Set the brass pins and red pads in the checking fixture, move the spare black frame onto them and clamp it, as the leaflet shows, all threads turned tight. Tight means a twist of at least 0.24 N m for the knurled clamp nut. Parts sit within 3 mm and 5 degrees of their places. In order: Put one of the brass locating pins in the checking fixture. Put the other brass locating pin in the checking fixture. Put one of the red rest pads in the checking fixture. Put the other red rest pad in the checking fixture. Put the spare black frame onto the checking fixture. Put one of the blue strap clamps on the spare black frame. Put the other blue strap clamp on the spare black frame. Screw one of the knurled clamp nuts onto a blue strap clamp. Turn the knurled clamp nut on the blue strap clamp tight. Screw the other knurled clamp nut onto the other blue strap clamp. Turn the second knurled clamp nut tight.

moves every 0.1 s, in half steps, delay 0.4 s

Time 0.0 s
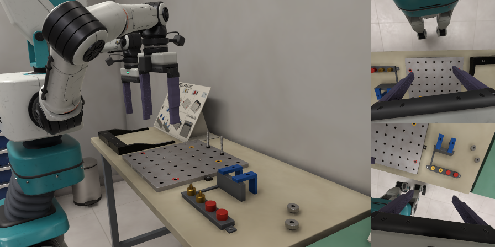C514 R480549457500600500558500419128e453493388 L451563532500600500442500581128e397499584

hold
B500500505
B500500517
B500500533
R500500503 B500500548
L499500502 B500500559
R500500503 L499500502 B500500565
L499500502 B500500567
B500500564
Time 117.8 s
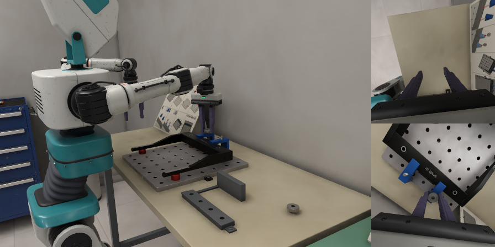C514 R519597587500600500413500550033e492530516 L430588631500600500588500548069e356519643

R502468494
R511466472500492500500
R519474445500482500500
R527486423500472500500
R534496410499468502500
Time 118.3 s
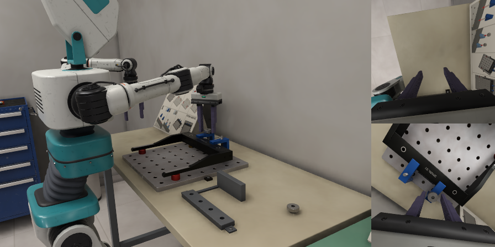C514 R519595587500600500414500551050e492530516 L430588631500600500588500548069e356519643

R536500404499466502500
R535500403499466502500
R535500403499466502500
R535500403499466502500
R535500403499468502500
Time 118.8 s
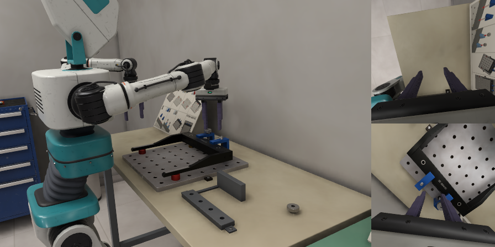C514 R525590571501600500406501533050e503525499 L430588631500600500588500548069e356519643

R535500403499468502500
R536500404499466502500
R536500404500466500500
R535500403500466500500
R535500403499466502500
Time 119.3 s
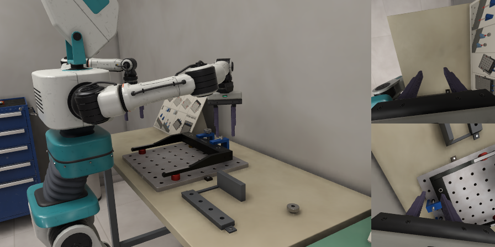C514 R535589544500600500400500501050e510526473 L430588631500600500588500548069e356519643

R536500404499466502500e487500438
R536502404497468500500
R535500403498468499500
R535500403500466500500
R536500404500466500500
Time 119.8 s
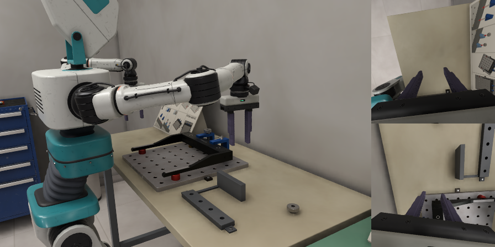C514 R545589517500600501405500469050e509528451 L430588631500600500588500548069e356519643

R536502404497466500500
R535502403497466500500
R535502406498466499500
R532512411500468500500
R529522422500472500500
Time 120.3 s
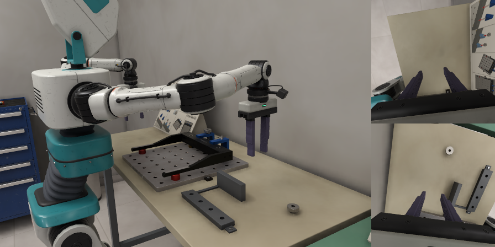C514 R555589490500600501420500440050e504530435 L430588631500600500588500548069e356519643

R525534435498476499500
R522544442498480499500
R519552448498484499500
R517552454498486499500
R513544464500488500500
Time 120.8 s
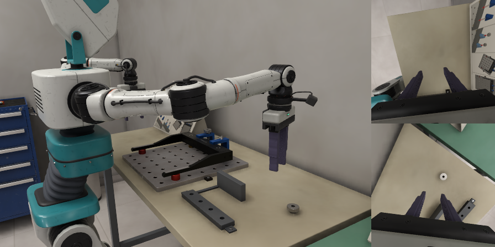C514 R564592465499600501442500419050e500532427 L430588631500600500588500548069e356519643

R510532477500490500500
R505516488
hold
hold
hold
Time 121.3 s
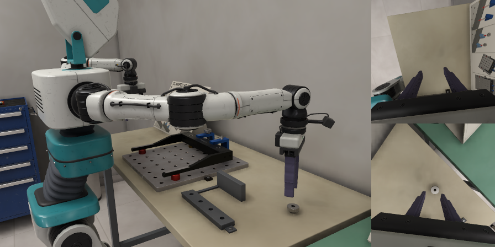C514 R569605451499600500455500411050e499536425 L430588631500600500588500548069e356519643

R502512501
R502526501
R500536500e502504501
R501538498e502504501
R500534500
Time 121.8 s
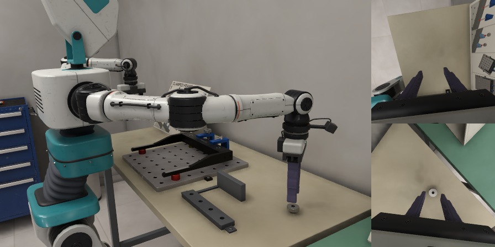C514 R569607450500600500457500410050e499537425 L430588631500600500588500548069e356519643

R500526500
R500514500
hold
hold
R500500500500500500460
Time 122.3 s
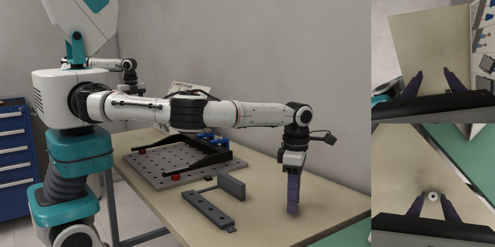C514 R570616450500600500457500410050e499539426 L430588631500600500588500548069e356519643

R500500500500500500460
R500500500500500500460
hold
R500500500500500500467
hold
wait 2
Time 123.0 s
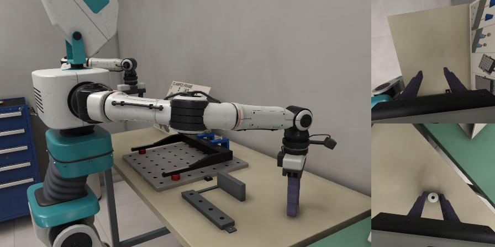C514 R570618450500600500457500410033e500539426 L430588631500600500588500548069e356519643

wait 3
R500480500
R500458500
R500430500
R500410503
R495400514
R489406530500496500500
R484432552500484500500
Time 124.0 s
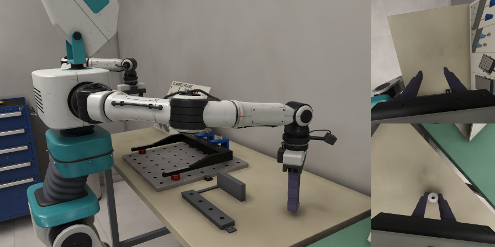C514 R570614450500600500457500410032e499538425 L430588631500600500588500548069e356519643

R476460570499472502500
R472482587499466502500e511488521
R468494600500464500500e513488525
R466498603500464500500
R466500603502466501500
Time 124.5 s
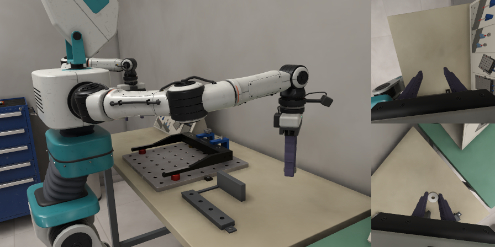C514 R567590456500600500462501407032e499531426 L430588631500600500588500548069e356519643

R466500603502466501500
R466500603502464501500
R466500603502464501500
R466500603500466500500
R467500601500466500500e517490565
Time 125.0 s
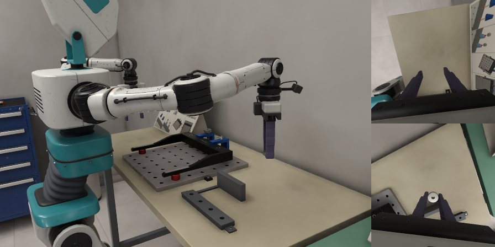C514 R559587483500600499495499400032e503529433 L430588631500600500588500548069e356519643

R467500601503464500500e514490566
R469498603503466500500e512494571
R466500603500466500500e508494579
R466500603500464500500
R467500599501466498500
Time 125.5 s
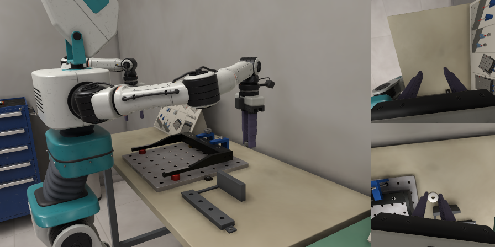C514 R549588512500600499528499404032e508528449 L430588631500600500588500548069e356519643

R471502591501468498500
R473506583500470500500
R475512577502474501500
R476516572503478500500
R481514558501482498500
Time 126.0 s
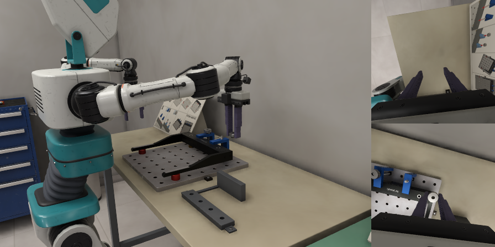C514 R540588540500600499559500419032e510526471 L430588631500600500588500548069e356519643

R486508541501486498500
R493504520
R499502504500498500500
hold
R500500500
